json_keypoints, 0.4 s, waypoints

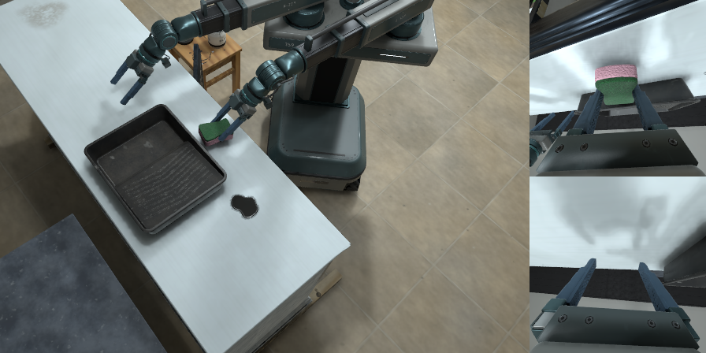R 424 -732 855, 41 -62 -67, 83 55 0, 80. L 524 -404 843, 36 -60 -72, 85 52 0, 51. Camera 1248 -258 1921, -47 1 -88, -9 99 6
{"right": {"points": [374.6, -657.6, 934.5, 382.6, -759.8, 854.5, 465.8, -704.4, 854.5]}, "left": {"points": [480.3, -332.7, 929.0, 554.0, -385.7, 842.9, 493.6, -422.6, 843.0]}}

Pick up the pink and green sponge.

{"right": {"points": [374.6, -658.0, 934.7, 382.8, -759.8, 854.2, 466.1, -704.3, 854.7]}, "left": {"points": [548.0, -260.9, 931.1, 621.4, -315.8, 846.4, 562.6, -351.8, 846.7]}}
